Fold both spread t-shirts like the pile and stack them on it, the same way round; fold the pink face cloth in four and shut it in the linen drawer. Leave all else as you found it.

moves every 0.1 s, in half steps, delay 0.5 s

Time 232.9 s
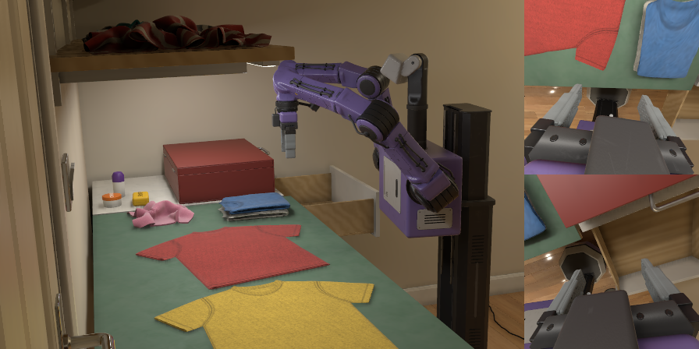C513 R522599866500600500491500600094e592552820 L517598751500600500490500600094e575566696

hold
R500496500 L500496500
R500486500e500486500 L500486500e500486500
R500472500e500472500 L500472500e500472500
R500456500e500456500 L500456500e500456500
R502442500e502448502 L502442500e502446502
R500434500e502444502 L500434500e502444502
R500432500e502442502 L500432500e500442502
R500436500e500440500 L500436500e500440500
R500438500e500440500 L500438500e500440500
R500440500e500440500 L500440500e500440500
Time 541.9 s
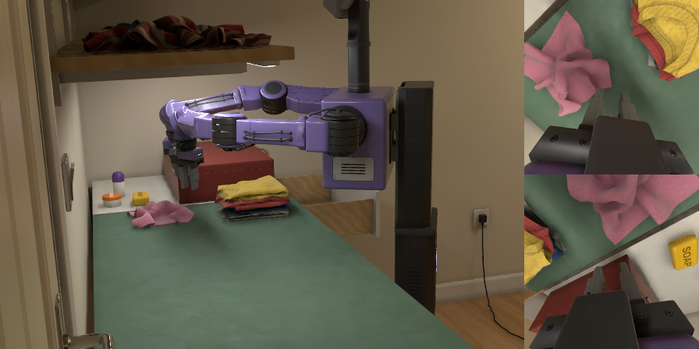C513 R428624808506598517401504511028e508560802 L438626768501599512587505451027e477567687

R492548497503458505500 L488548498501474496500
R494552497503460505500 L492552499501478496500
R496554497503464505500 L496552499500484498500
R498558500504476503500 L498548500
R500558500 L500540500
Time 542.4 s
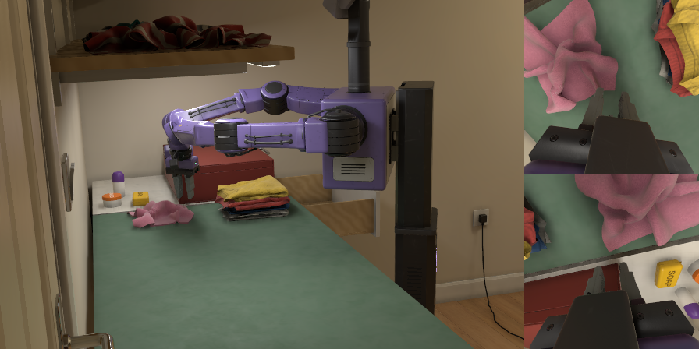C513 R426631807497598521402502480028e509560806 L434634768502599513595502470027e478571690

R502554500 L500536500
R502548502 L500536500
R502532502 L500528500
hold
hold
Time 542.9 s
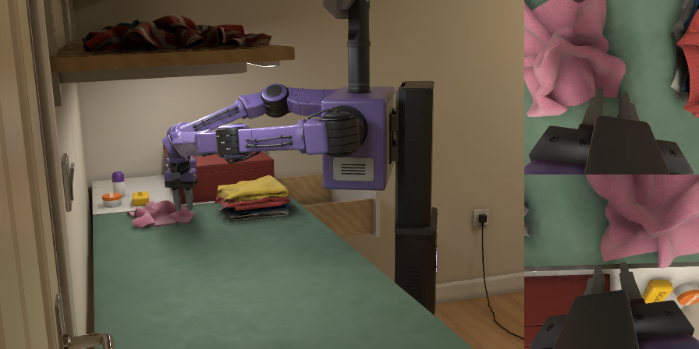C513 R425643807490597522410500457028e509564808 L433644768502599513598500482027e479576692

hold
hold
hold
R500500500
R500502498 L500502500
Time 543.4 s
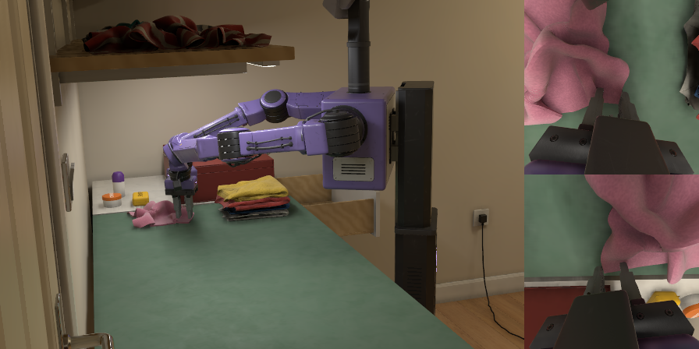C513 R425649807490597522410500456028e509567807 L433649768502599513598500482027e480578693

R503506496 L500504500
R503508496
R503510496 L500504500
R500510498 L500504500
R500510500 L500504500
R500508502 L500504500
R500508502 L500504500
R500508502 L500504500
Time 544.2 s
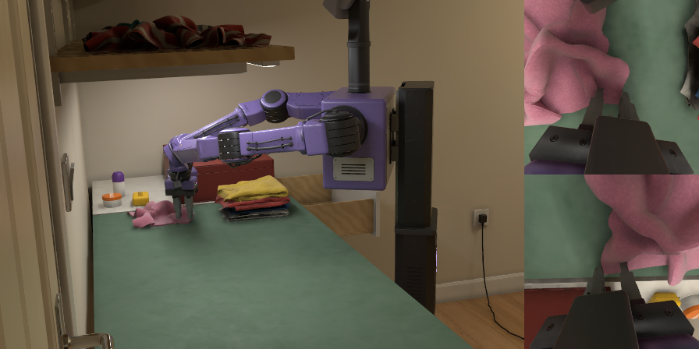C513 R425650806489597522410500457028e509568807 L433650768502599513598500482027e480579693

R498510502 L500504500
R498510502 L500506500
hold
R500508502
R498508502500500500494 L498506500500500498495
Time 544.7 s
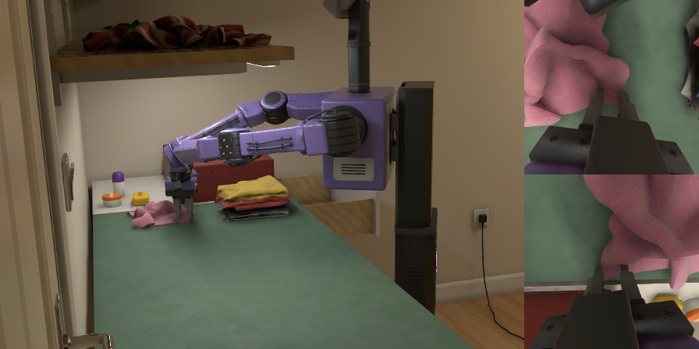C513 R425651806489597522410500456028e509569807 L433650768502599513598500482027e480579694

L496506499
R498508502500500500496 L496506499500500498493
R496508499 L496504501
R496506499500500500495 L496504501500500500497
R494508499 L494506501
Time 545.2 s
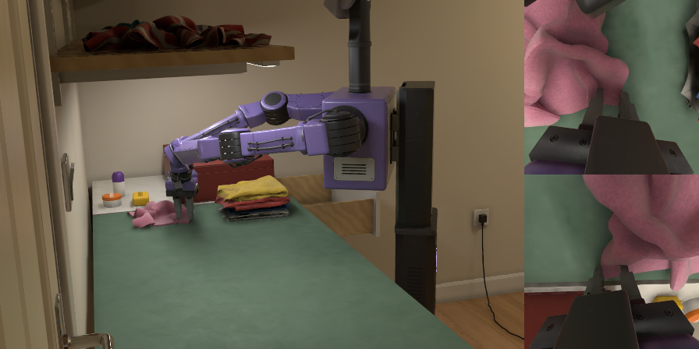C513 R425652806489597522410500456028e508569807 L433650768502599514598501482027e480579694

R494508499500500500496 L494506501500500500496
R494508499
R494508497500500500497 L494504501
R492508497
R492508497500500500497 L494506501500500500496
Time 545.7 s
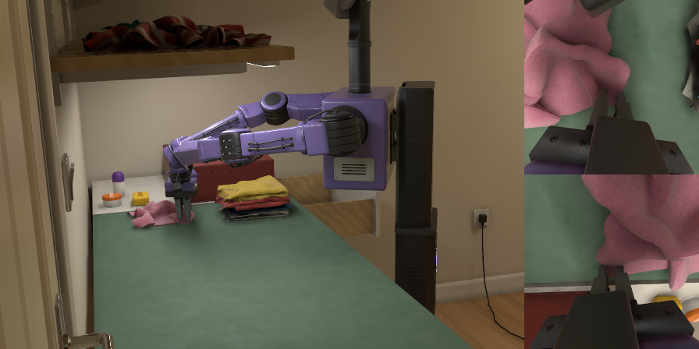C513 R425652806489597522410500456015e508569806 L433651768502599514598500482015e480580694

R492508497 L494506501
R494508497 L494504503500500500495
R492508497 L492504503
L494504503
L496506501
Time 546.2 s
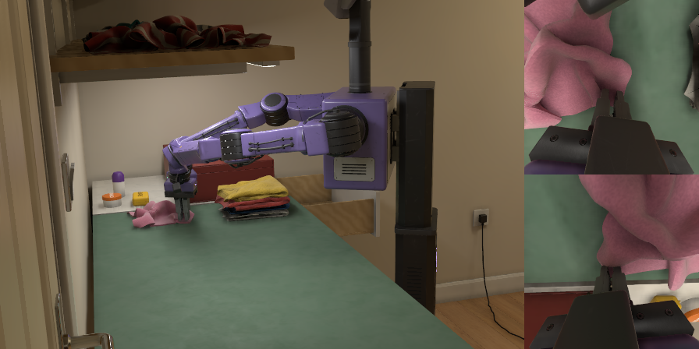C513 R424652806489597522410500456008e508570805 L432651768502599514598500482011e481580695

hold
hold
hold
hold
L496506501
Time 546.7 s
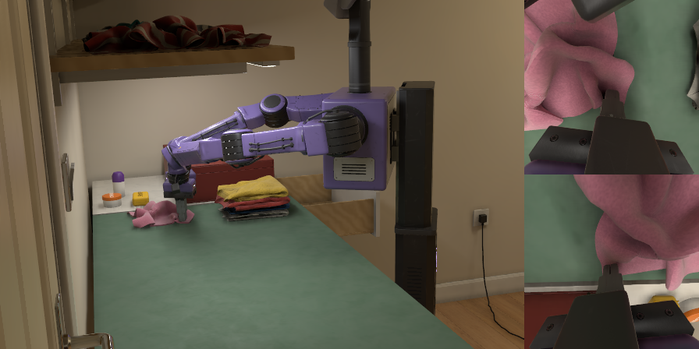C513 R424652806489597522410500456000e508571804 L431652768502599514598500482000e482580697

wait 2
L502504500
L508506497
L517506496
L525504495
L529504496
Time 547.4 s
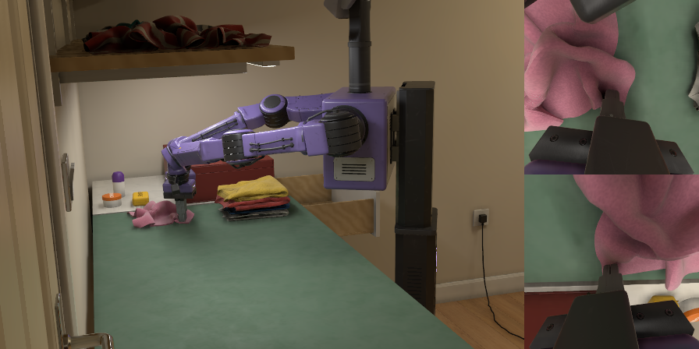C513 R423652806489597522410500456000e508571804 L431652768502599514598500482000e482581698

L533506494
L533506494
L531504494
L529506496
L523506497
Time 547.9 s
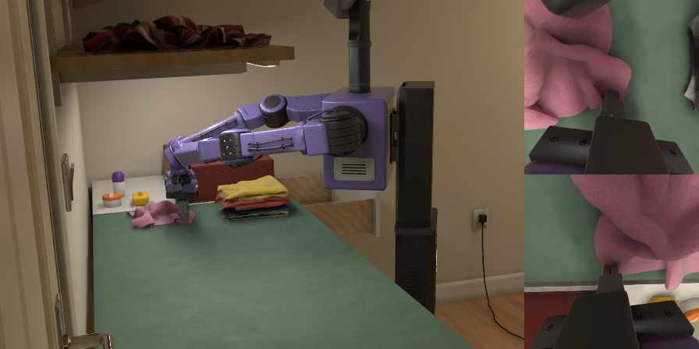C513 R423652806489597522410500456000e508571804 L434652768501599514598501482000e480580694

L516506498
hold
hold
hold
hold
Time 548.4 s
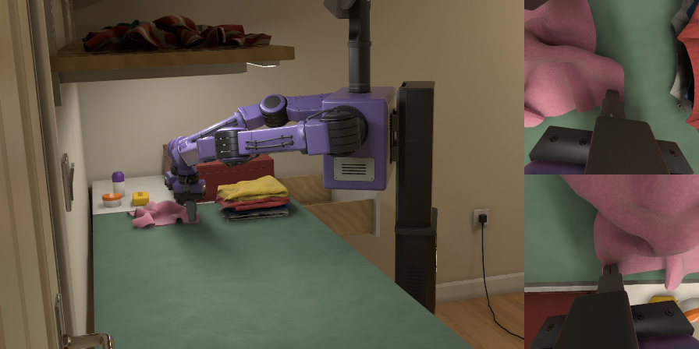C513 R423652806489597522410500456000e508571804 L439652767501599514598501482000e478578688

R495500495496500497508 L500494500499498496510
R493492493494500497528 L496486499495496495528
R489492490491498495500 L492484499492492497500
R487492490489496494520 L488486496492488499520
R484494488489496494500 L486490496492486501500
R488500486487494494500e495556421 L484494496492486501500
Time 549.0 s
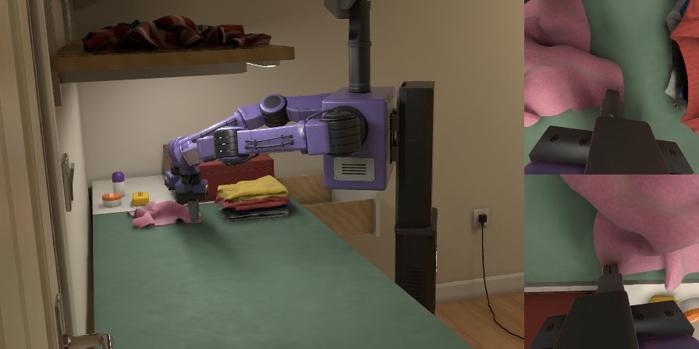C513 R423652806489597522410500456001e508571804 L441652767501599514598501482000e477577687

R495506489e498544441 L488504496494490501500
R499508494e501522476 L492510497
L498510500
R502504500 L500506500498498500500
hold
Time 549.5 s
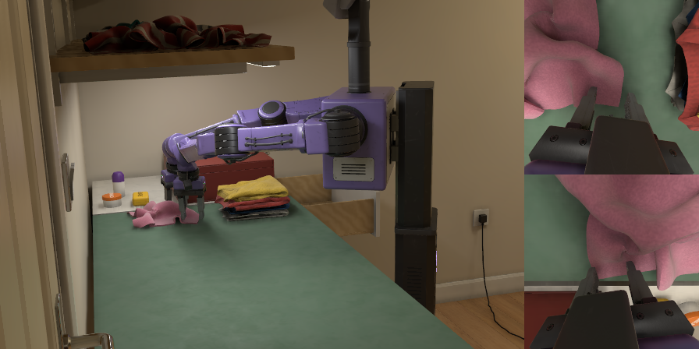C513 R421650804493599515411500454048e506578795 L439650766502600509599499490048e478576690

hold
hold
hold
hold
R497494508505502507497 L499500496501500506500
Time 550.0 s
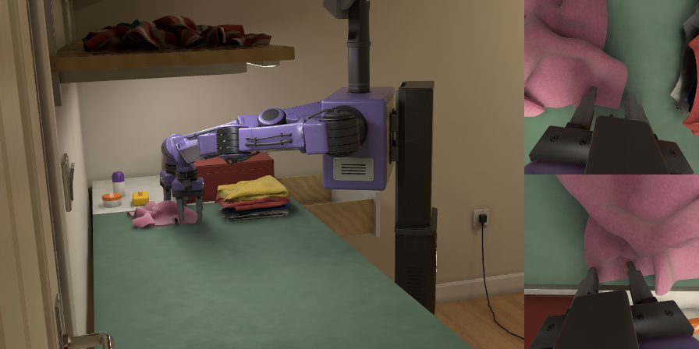C513 R421651803493599512412500453048e506581792 L438651766502600507600499493048e479576692

R508494513506504513494 L499502492502500512500
R518496517508504515500 L500502488502500514500
R528500514506504515500 L502504488502500512500
R523502509503502510500 L501502492501500508500
hold
hold
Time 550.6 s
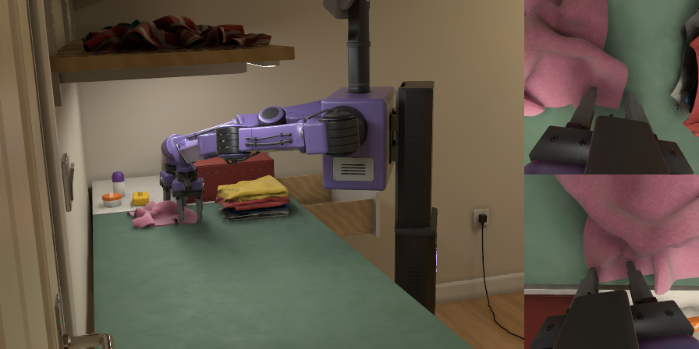C513 R420651803492599514411499453042e506580794 L438651766500600507600500493048e479576692

R502500500500500500503
hold
hold
R500500500500500500497
hold
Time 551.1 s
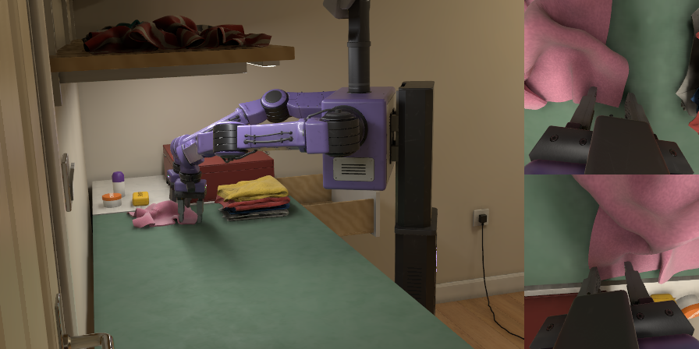C513 R424651806484597517411493455042e509567809 L438651764493599508600507493048e477574687

hold
hold
R502494498502500502500
R504488501
R515488506504500503500
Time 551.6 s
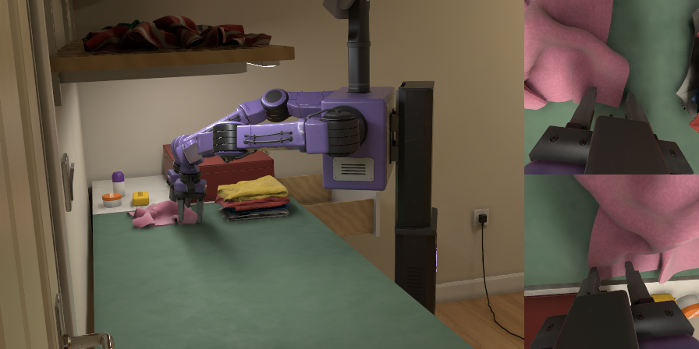C513 R424651806484597517411493455042e510567810 L438652764493600508599507493048e477574687

R527492510502500502503
R525502510
R517510508
hold
hold
hold
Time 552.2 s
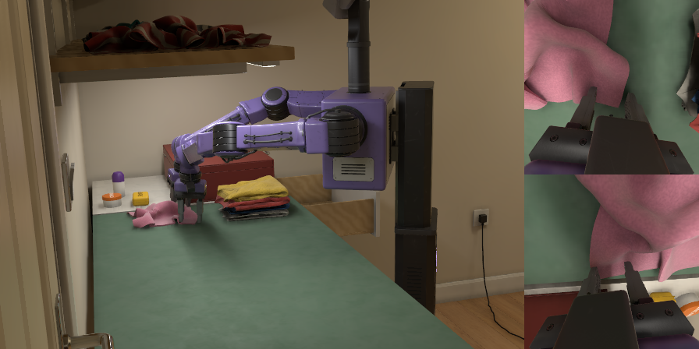C513 R425650806483597518411493455042e511564812 L438652764494600508600507493048e477574687

hold
hold
hold
hold
R500502500 L500502500
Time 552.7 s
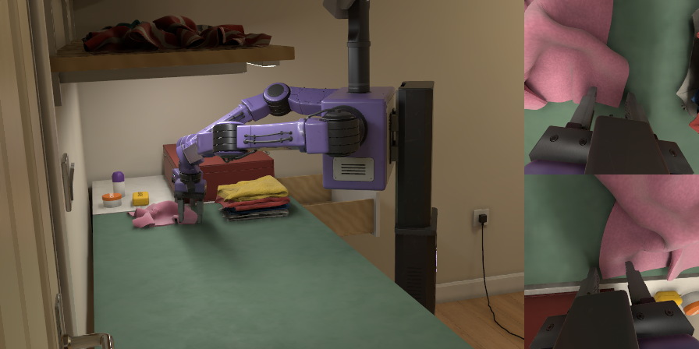C513 R428651807483597518411493455045e512563814 L438652764494600508600507493048e477574687

R500504500 L500504500
R500508500 L500506500
R500510502 L500508500
R498510502 L500508500
R498508502 L500510500
R498510502
hold
R498508502
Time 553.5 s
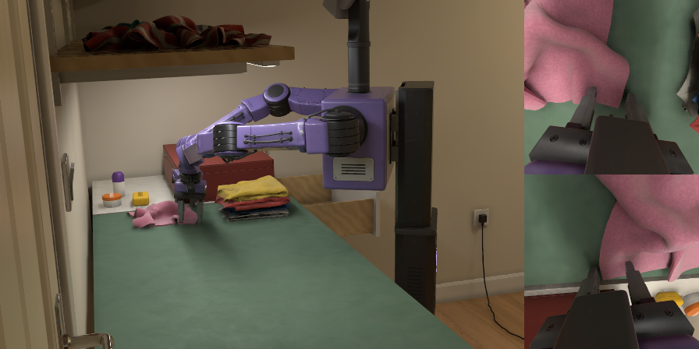C513 R428651807483597518411493455045e511563814 L438652764494600508599507493048e477574687

hold
hold
R498510502
R498510502500500500494 L498510502500500500495
R496508501 L496508501
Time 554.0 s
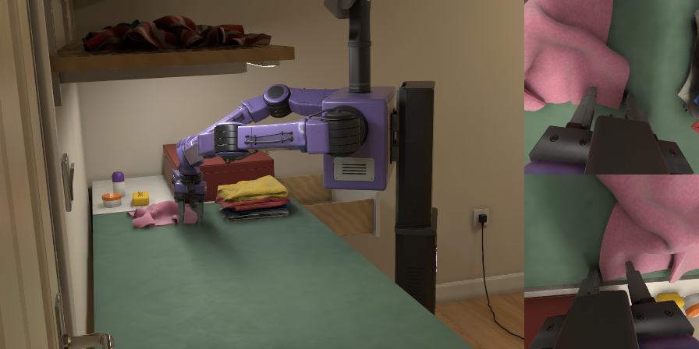C513 R428652807483597518411493455045e511564813 L438653764493599508599507493048e477574688

R494508499500500500493 L492508501500500500494
R492508499 L490508501
R490508499500500500496 L490506501500500502492
R490510499 L488508500
R490510499500498500495 L490508501502500500497
R492508497 L490508501
R492508497500500500495 L490508501500500500493
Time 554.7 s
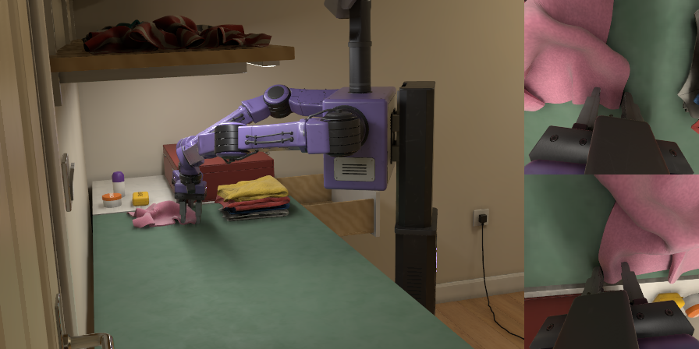C513 R428652807483597518411493455032e511564813 L438653764494600508600507493037e477575688

R492510497 L488508502
R492510499500500498496 L492508501500500500497
R492510499 L490508503
R492510499500500498496 L492508501500500498494
R492510497 L490508501
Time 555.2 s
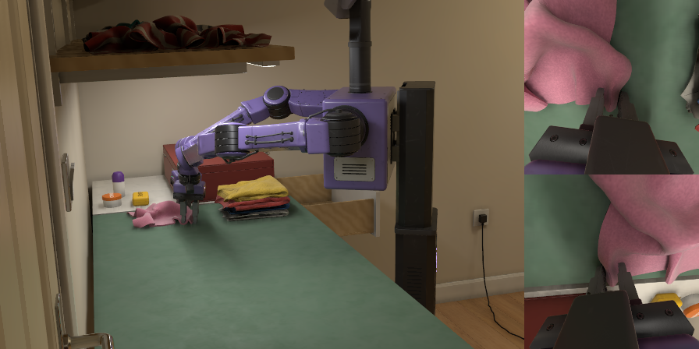C513 R426652807482597518411492455018e510565812 L436653764493599508599508493019e477575688

R492510497500500500497 L492508501500500500497
L490510501
R492510497 L490508501
R492510497 L488508500
R492510497
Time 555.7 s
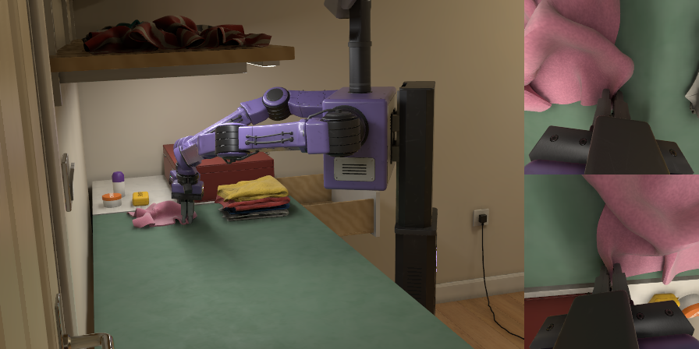C513 R425652806483597518411493455009e510566811 L435653764493599508599508493008e478575689

R492512499500500500490 L492510501500500500490
hold
hold
hold
R494498497502502498500 L492494497500496498500
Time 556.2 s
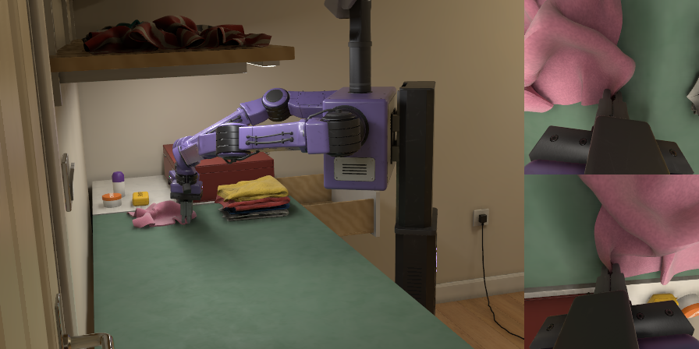C513 R424652806483597518411492455005e510567810 L434653764493599508599508493005e478576690

R494484497 L493480495500494498500
R495468495502504498500 L491464491500492498500
R497454494502504500500 L496452487498492498500
R501446492502506500500 L496444485498492498500
R501444492502506500500 L498444484498492498500
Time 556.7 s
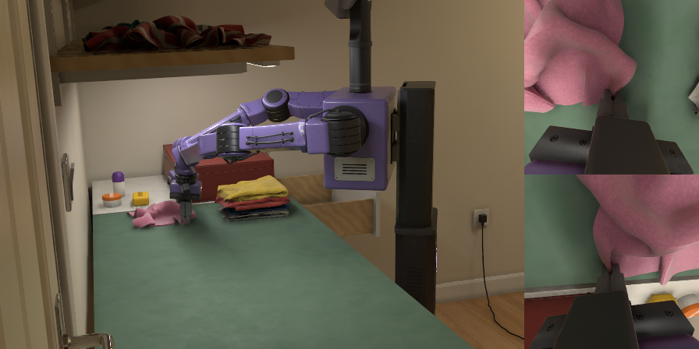C513 R424652806482597518411492455005e509567809 L434653764493599508599508493004e478576690

R501444492500508498500 L495444479498490498500
R499444490497510495500 L495444475499490496500e494470473
R499442490497510494500 L496442471499490496500e494470469
R502440488495512493500 L498440469501492496500e493470467
R502438488495512493500 L498440467499490496500e494470469
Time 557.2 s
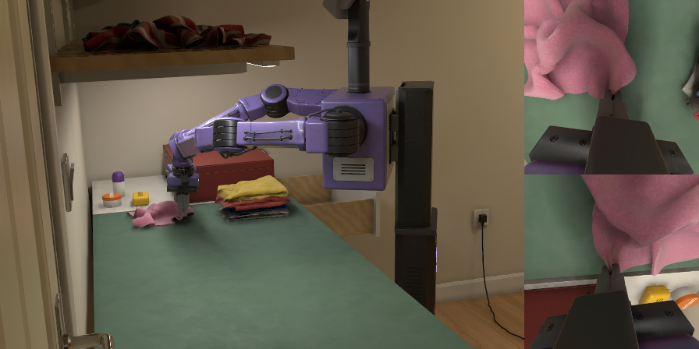C513 R423645805483597520410493457004e509563809 L432645762493600507600507498004e477571688

R502440488495514495500 L496442467498490498500
R502440488495514495500 L498442467498490498500
R502440488495514495500 L498440467498490498500
R504438486495512495500 L500440468499492496500
R504440486495512495500 L500440470499494496500
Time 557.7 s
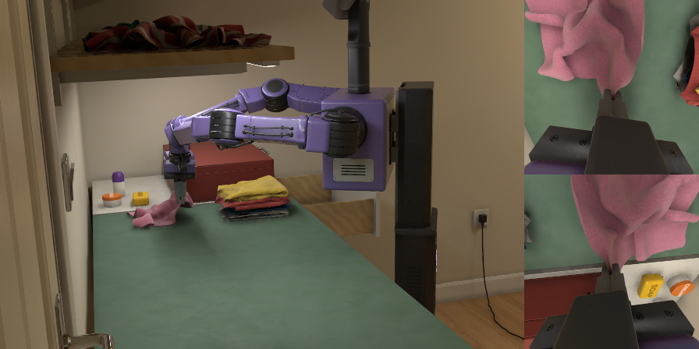C513 R423633803487597519407495464004e510558807 L431633757495600506600505504004e476565683

R504440486495512495500 L500440472499494496500
R502442488495512495500 L502442474
R504444488495510495500 L501442476499496496500e502478482
R504444488495510495500 L501442476499496496500
R504446488495510495500 L501444478499494496500
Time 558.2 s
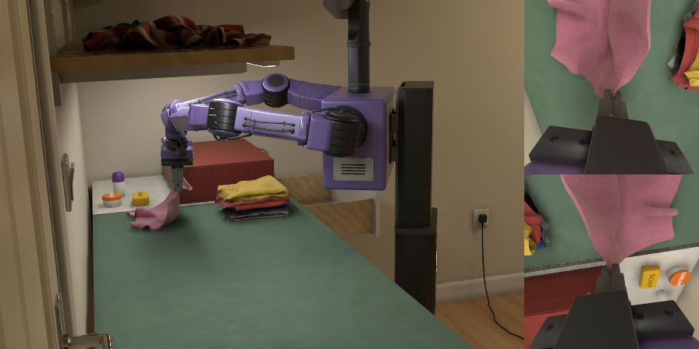C513 R424620800492598516404497472004e510553804 L431620750496600505599503510004e475556675

R504448488497510495500 L501446478
R504452488497510495500 L501450480498496498500
R504456488496508497500 L503456480498496498500
R503468490 L502468488
hold
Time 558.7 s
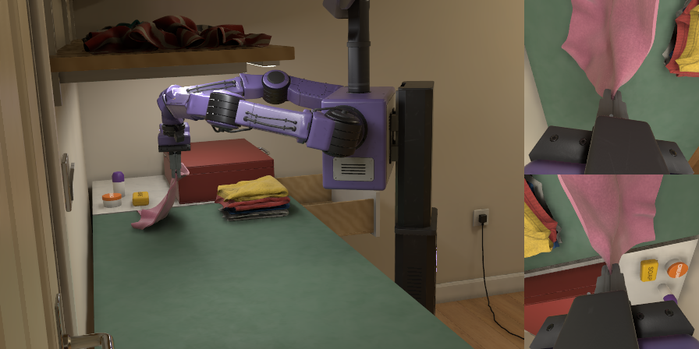C513 R424609798496599513402499480004e509551801 L431609745499600504599501513004e476551671

L500492498
hold
hold
hold
hold
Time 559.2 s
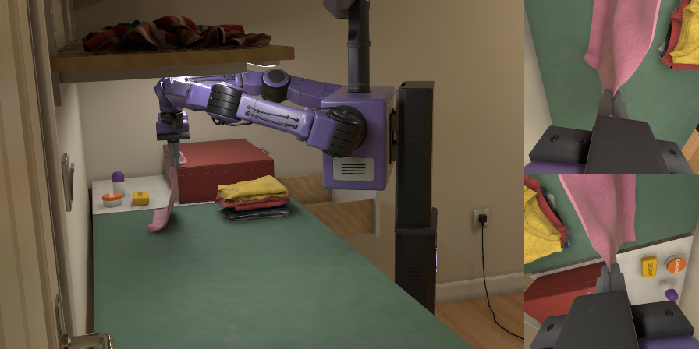C513 R424601796498599511401500484004e509550798 L431601742500600503599500515004e477547669

hold
hold
hold
hold
hold
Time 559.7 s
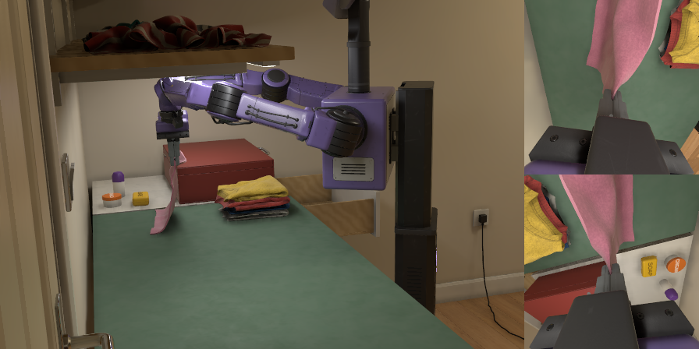C513 R424601796498599511401500484004e509549798 L431601742500600503599500516004e477547669

hold
hold
hold
hold
hold
